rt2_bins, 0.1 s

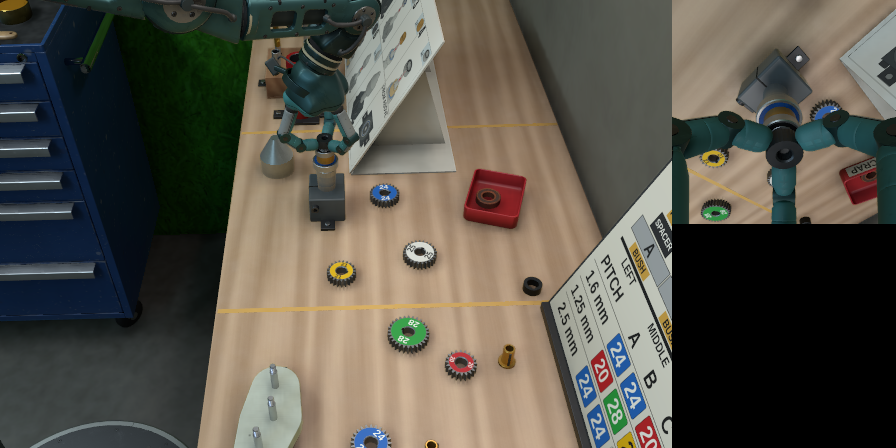R 585 33 133, 11 0 -99, 98 -17 11, 20, tips 0 -18 134, 16 9 135, -16 9 135. Base. Camera 182 -833 858, 32 66 -68, 89 -46 -3

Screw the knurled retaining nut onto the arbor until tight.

0 128 128 128 130 132 89 246 128 128 128 128 128 128 128 128 128 128 128 128
